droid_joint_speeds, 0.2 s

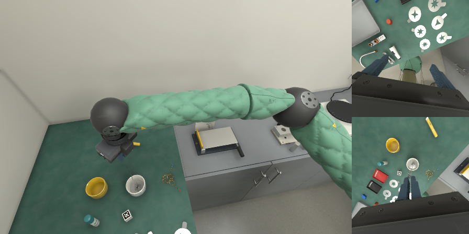R joints 117 25 -104 68 -72 89 -135, 967 -139 324, 15 2 -99, -8 -100 -3, 6. L joints 121 46 -94 116 117 -97 71, 624 151 312, 0 0 -100, 0 -100 0, 110. Torso joints 575. Camera 675 27 834, 31 -58 -76, -89 -45 -2

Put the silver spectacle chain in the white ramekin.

[-0.22, -0.01, -0.03, 0.01, 0.01, 0.03, 0.01, 1.00, 0.00, 0.00, 0.00, 0.00, 0.00, 0.00, 0.00, 0.00, 0.001]
